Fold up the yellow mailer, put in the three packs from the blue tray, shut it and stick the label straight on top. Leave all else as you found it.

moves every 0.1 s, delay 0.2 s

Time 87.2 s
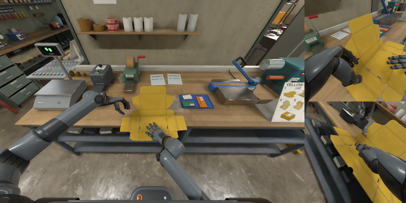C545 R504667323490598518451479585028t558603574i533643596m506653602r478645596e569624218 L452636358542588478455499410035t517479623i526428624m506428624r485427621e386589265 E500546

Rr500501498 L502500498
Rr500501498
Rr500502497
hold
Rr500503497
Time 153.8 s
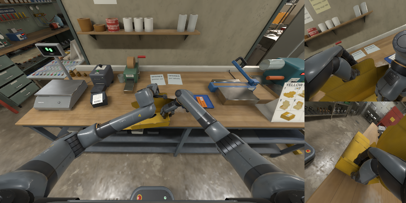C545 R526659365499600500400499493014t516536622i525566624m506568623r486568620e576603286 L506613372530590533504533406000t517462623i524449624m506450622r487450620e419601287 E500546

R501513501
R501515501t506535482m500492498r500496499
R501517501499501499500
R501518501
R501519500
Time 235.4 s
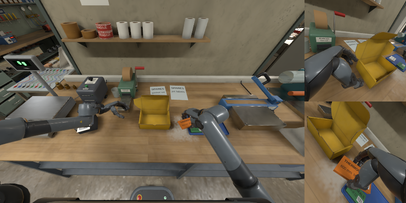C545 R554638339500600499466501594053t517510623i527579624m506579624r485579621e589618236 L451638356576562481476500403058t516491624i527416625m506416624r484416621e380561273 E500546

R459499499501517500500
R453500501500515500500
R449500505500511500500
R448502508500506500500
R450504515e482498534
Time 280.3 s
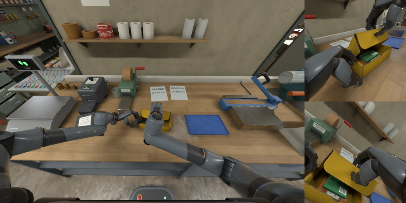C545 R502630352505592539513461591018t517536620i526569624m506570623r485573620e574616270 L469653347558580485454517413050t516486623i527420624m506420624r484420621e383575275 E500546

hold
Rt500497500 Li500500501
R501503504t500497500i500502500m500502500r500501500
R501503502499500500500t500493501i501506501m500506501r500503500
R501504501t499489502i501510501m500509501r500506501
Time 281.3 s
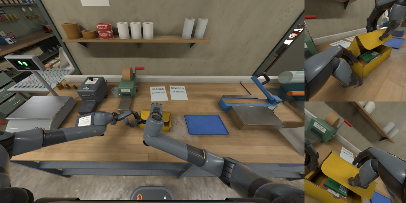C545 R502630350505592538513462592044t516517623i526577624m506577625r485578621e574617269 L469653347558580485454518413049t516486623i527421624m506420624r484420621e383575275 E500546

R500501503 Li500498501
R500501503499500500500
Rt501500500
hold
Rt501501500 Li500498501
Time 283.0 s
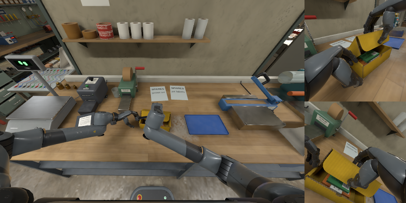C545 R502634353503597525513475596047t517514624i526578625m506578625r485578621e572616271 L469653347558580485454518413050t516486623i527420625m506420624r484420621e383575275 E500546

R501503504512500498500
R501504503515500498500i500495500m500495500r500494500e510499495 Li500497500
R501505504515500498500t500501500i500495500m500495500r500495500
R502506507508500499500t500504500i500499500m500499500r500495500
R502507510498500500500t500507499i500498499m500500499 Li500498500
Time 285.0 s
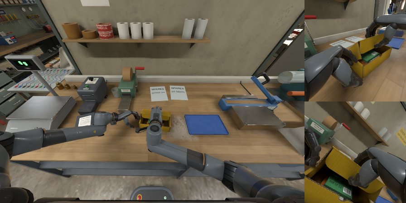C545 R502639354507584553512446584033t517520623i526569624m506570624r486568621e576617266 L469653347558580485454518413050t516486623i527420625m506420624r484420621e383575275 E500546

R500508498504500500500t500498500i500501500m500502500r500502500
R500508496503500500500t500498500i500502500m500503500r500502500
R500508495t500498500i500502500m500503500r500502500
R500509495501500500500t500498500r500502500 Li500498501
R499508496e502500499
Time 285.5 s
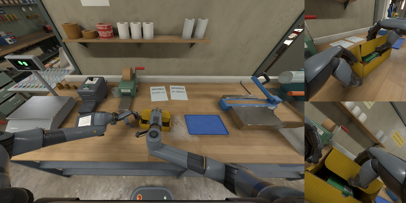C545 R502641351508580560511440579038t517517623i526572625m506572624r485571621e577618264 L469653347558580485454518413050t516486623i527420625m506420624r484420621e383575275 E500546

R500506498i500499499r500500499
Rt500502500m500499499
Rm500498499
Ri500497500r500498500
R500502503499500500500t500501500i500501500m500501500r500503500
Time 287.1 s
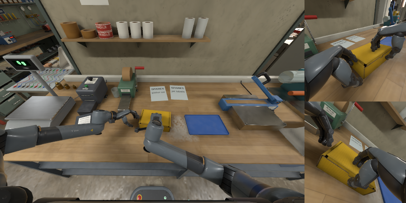C545 R501648341502598518513482597046t517515623i526577625m506579624r485579621e573619261 L466649345557581484454515413051t516486623i527418625m506420624r484420621e382570273 E500546

L493496500
R500503500 L499500501
hold
R501503500 L501501500
Rm500500501
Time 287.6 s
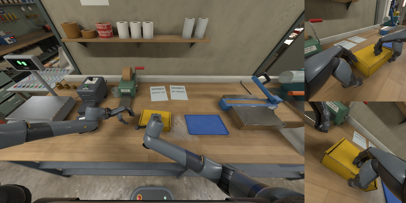C545 R501650341501599510513490599045t517515623i526578625m506577624r485579621e572620262 L460645347556581483454514413050t516486623i527420625m506420624r484420621e380563273 E500546

Rm500501501
hold
Rt500505500i499495500m500494500r500495500 L491495498501498502500t500494501i499506500m500505501r500505500
Rt500511500i499489500m500489500r501489500 L474486494504496504500t500489501i499511500m500511501r501511500
R501492501t500512500i499488500m500488500r501488500 L461480490507495506500t500492501i499508500m500508501r501508500
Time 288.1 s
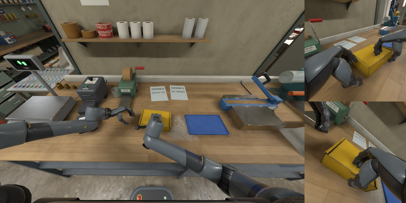C545 R501650341501599510513490599045t517515623i526578625m506576624r485579621e572620262 L460644346556581483454514412050t516486623i527420625m506420624r484420621e380563272 E500546

R501473501t500511500i499488500m500488500r501488500 L456479488508495506500t501489498i500506499m500503499r501506500
R506462507499496500500t500510500i499489500m500493500r501489500 L456481487507495506500t500499499i500503499m500503499
R516471516496490499500t500509500i499495500m500495500r500495500 L456485487507494507500t501494499i500505499m500503499r500503500
R523484522494486499500t500503500i500495500m500495500r500495500e520486515 L456489487507494507500t501484496i499510498m500507499
R525491524494484499500t500501500i500499500m500499500 L456493486507495506500t500501500i500499500m500500501
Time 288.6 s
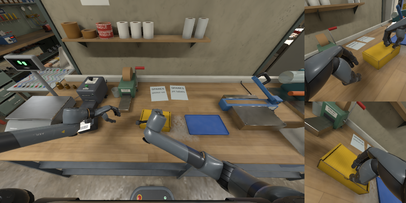C545 R503639343501600509509491599014t517531624i525561625m506562625r486562621e572619265 L438634341547588500461520410028t517474623i526431624m506429624r485430621e373553256 E500546

R525494523494485499500t500505498i500495498m500498499 L456495486507495506500t501491498i500505499m500503499e500475473
R523495521494486499500t500502500i500499500m500499500 L458496486506495506500t499509502i500495501m500499500e504468484
R522495520494486499500t500504499i500497499 L459497486506495506500
R523495521494485499500t501508498i500495499m500497499 L458497486507495506500
R524495523494484499500t500499500i500501500m500499500 L456496486507495507500m500499501
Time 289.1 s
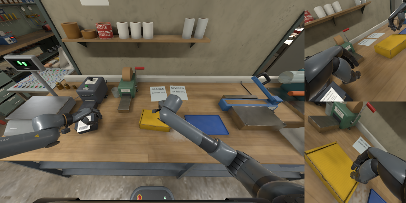C545 R514635354502600498484502599005t517536623i524557624m506559624r486558621e582611272 L416631335537592514467527410016t518467622i525436623m506433624r486432621e372540240 E500546

R525495523494484499500t500497501 L454496486507494507500
R521495520495487500500m500501501 L453496486507494507500
R511497511497493500500 L453496485507494506500
R503499503 L454497485506494506500
L454497485506494507500
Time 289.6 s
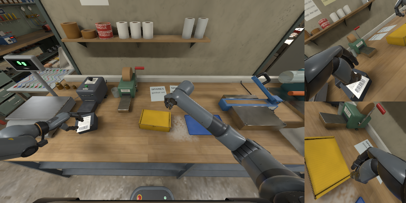C545 R527632366506599487456514589005t517536623i524558624m506558625r486558621e588602279 L388628327522593531473536411026t516474623i525432624m506432625r486432621e377523239 E500546

L460497487506495506500
L477498493
hold
hold
hold
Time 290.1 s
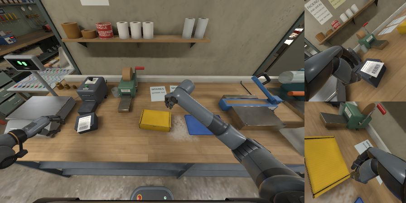C545 R528632366507599487455514588006t517536623i524558624m506558625r486558621e588601280 L370627321511591541476542412026t516474623i525432624m506432625r486432621e379520239 E500546

hold
hold
R500499499
R500499498
hold
hold
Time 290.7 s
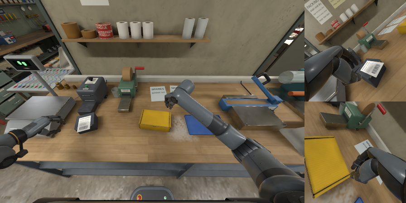C545 R528632366507599487455514588006t517536623i524558624m506558625r486558621e588601280 L370627321511591540476542412026t516474623i525432624m506432625r486432621e379520239 E500546

R500500500 L508508495507500498500
L516517490514500496500
L518521488517500496500
L517521489517500496500
L518521489517500495500
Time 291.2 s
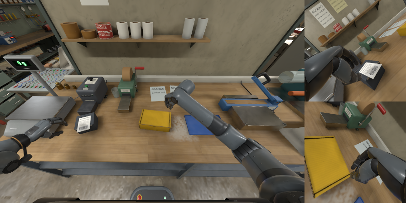C545 R527632365506599487455514588006t517536623i524558624m506558625r486558621e588601280 L372629320513588546477548415026t516474623i525432624m506432625r486432621e376524238 E500546

L519522490516501495500
L518523494516500496500
L516524498517500496500
L514526503517500495500
L513526507515500495500
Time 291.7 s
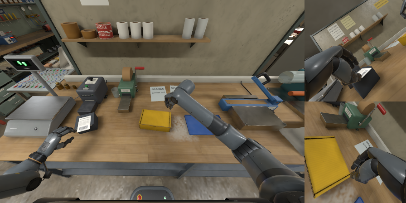C545 R527632365507599487455514588006t517536623i524558624m506558625r486558621e588601280 L382640315520568571481574435026t516474623i525432624m506432625r486432621e370547234 E500546

L508517506509500497500
L503506502
hold
hold
hold
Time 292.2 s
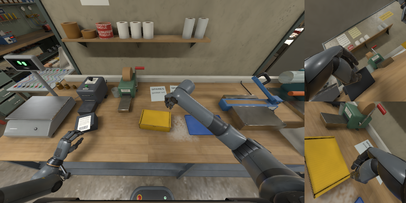C545 R528632365507599487455514588006t517536623i524558624m506558625r486558621e589601279 L389651318524547585487588455026t517474623i525432624m506432625r486432621e372570232 E500546

hold
hold
hold
L500499500
hold
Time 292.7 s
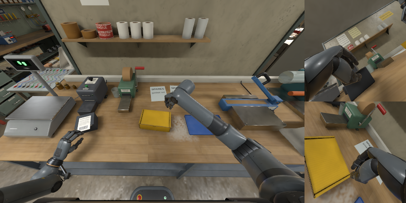C545 R527632365507599487455514588006t517536623i524558624m506558625r486558621e589601280 L389651318523547585487588455026t517474623i525432624m506432625r486432621e371569232 E500546

hold
hold
L497502515
L495504528
L496503525
L497501514
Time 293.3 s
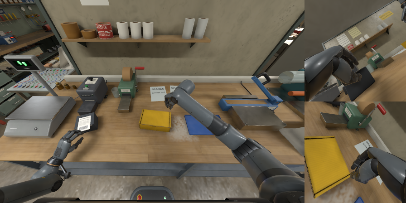C545 R527632365507599487455514588006t517536623i524558624m506558625r486558621e588601280 L388651320523547585487588455026t517474623i525432624m506432625r486432621e371570233 E500546

L497500509
L497500507
hold
hold
hold
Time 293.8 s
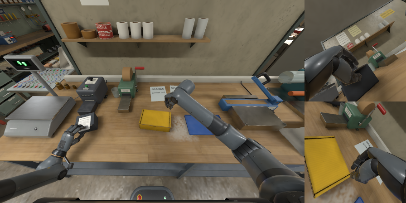C545 R527632365507599487455514588006t517536623i524558624m506558625r486558621e588601280 L386652329523547585487588455026t517474623i525432624m506432625r486432621e373574236 E500546

hold
hold
L501499500
hold
hold
hold
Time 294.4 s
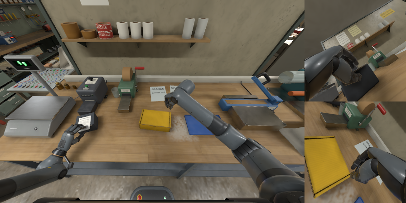C545 R527632365507599487455514588006t517536623i524558624m506558625r486558621e588601280 L386652329523547585487588455026t517474623i525432624m506432625r486432621e373574236 E500546

L500500499t500495501i500503501m500505500r500505500
hold
Lt500495500i500504500m500506500r500505500
Lt500494500i499506500m500506500r500505500
Lt500494500i499506500m500506500r500505500
Lt500495500i499505500m500506500r500505500
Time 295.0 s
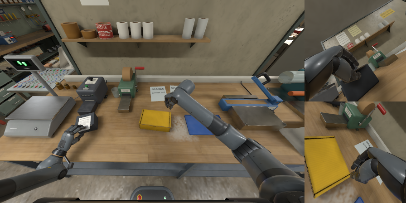C545 R527632365507599487455514588006t517536623i524558624m506558625r486558621e588601280 L386652329523547585487588455018t517470624i525435625m506437625r486437621e373574236 E500546

Lt500494500i499507500m500506500r500505500
Lt500494500i499506500m500501500r500505500
Lt500494499i499506499m500500499r500505500
Lt501496499i500503499m500503499r501507500
Lt501492497i500505498m500506498r500504499
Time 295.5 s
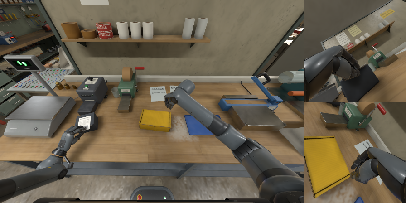C545 R527632365507599487455514588006t517536623i524558624m506558625r486558621e588601280 L386651329523547585487588455002t516462624i524444626m506443626r487445621e372574236 E500546

Li500506497
L500498500t501490496i499507497m500506498r500503499
L501494499t501489496i499507497r500502499
L502483496t502489496i499508498
L503469491t502488496i499508497r500502499
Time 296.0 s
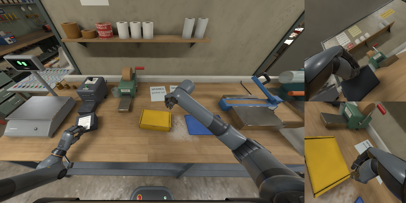C545 R527632365507599487455514588006t517536623i524558624m506558625r486558621e588601280 L386651329523547585487588455000t517460623i524445624m506445625r487448621e372574236 E500546

L504459487
L506457485t502487496i499508497m500505498r500501500
L509464479
L511475470
L513483463
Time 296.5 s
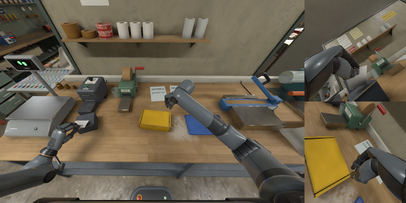C545 R527632365507599487455514588006t517536623i524558624m506558625r486558621e588601280 L388632323523547585487588454000t516458623i524446624m506446625r487450620e370555234 E500546

L514486460
L511490468
L505495485
hold
L500501501
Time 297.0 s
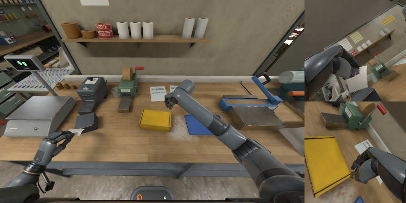C545 R527632365507599487455514588006t517536623i524558624m506558625r486558621e588601280 L395624306523548585487588454000t516458623i524446625m506446625r487450620e371538235 E500546

hold
L511500504501502500500
L531501511502504500500
L546501516502506500500
L550501518502506501500t502488495m500506497r500501500
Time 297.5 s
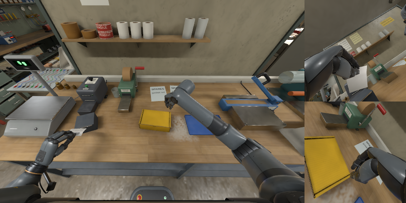C545 R527632365507599487455514588006t517536623i524558624m506558625r486558621e589601280 L398624307525546585486589456000t516458623i524446625m506446625r487450620e372539234 E500546

L550501519502506501500
L550501518502506500500e498527502
L550501518502506500500e498530504
L550501518502507500500
L550502518502507500500
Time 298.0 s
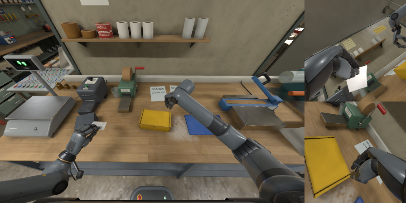C545 R527632365507599487455514588006t517536623i524558624m506558625r486558621e588601280 L423625316533543584482590461000t516458623i524446625m506446625r487451620e370551234 E500546

L550502518502506501500
L549501518502506501500
L549501518502507500500
L550502518502507500500e512536518
L550502518501506500500
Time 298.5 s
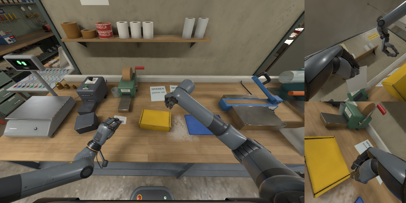C545 R527632365507599487455514588006t517536623i524558624m506558625r486558621e588601280 L453625327543539581477592468000t516458623i524446625m506446625r487451620e372571237 E500546

L550502518501506501500
L550502518502506501500
L550502518502507500500
L550502518502507500500e526527528
L550502519502506501500e528524530
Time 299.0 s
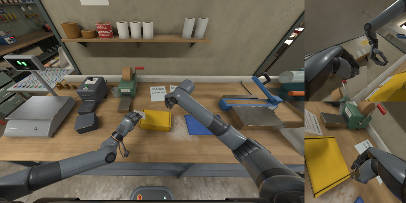C545 R527632365507599487455514588006t517536623i524558624m506558625r486558621e588601280 L481626337552536577473593475000t516458623i524446625m506446625r487451620e381591247 E500546

L550502519502506501500e531521529
L539502514501505500500e525515522
L519501506
hold
hold
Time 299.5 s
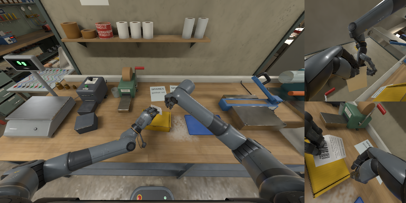C545 R527632365507599487455514588006t517536623i524558624m506558625r486558621e588601279 L505627346560533573471594481000t516458623i524446625m506446625r487451620e396604261 E500546

hold
hold
hold
L500501501m500507496r500501500
hold
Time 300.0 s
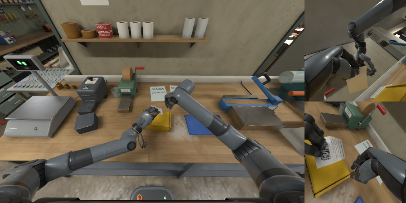C545 R527632365507599487455514588006t517536623i524558624m506558625r486558621e588601280 L505627346560534573471594481000t516458623i524446625m506446625r487451620e397604262 E500546

hold
hold
hold
R497501500499493500500 L502504501496499495500
R493502499499487499500 L504508502492499489500
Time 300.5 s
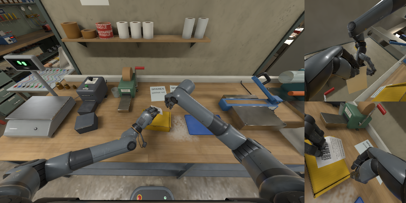C545 R527632365507599487455514588006t517536623i524558624m506558625r486558621e588601280 L505627346560534573471594481000t516458623i524446625m506446625r487452620e397604262 E500546

R491502500499485498500 L505510502491499487500
R490502500499484498500 L505510502490498487500
R491503499498484499500 L504512501489498488500
R491502499498485499500 L504514501489498490500
R491502499498485499500 L502516499490499494500
